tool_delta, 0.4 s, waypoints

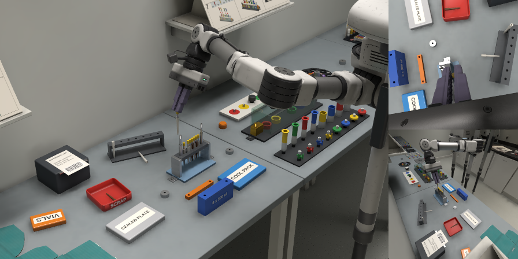R -53 825 1522, -37 85 -38, -73 -1 68, 6. Base. Camera 1038, 0 51 86, 100 0 0

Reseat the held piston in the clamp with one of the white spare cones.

R480478533501500500494
